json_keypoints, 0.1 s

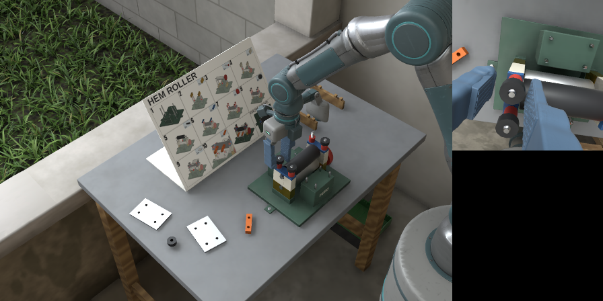R 521 109 150, 0 0 -100, -2 -100 0, 35. Base. Camera -177 817 1189, 56 -42 -72, -62 -78 -3
{"arm": {"points": [521.3, 108.7, 270.0, 522.2, 136.3, 150.0, 520.8, 81.1, 150.0]}, "base": [0.0, 0.0, 0.000]}

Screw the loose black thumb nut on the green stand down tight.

{"arm": {"points": [520.6, 112.8, 269.8, 522.3, 123.1, 149.8, 519.1, 102.3, 149.8]}, "base": [-0.1, -0.1, 0.000]}
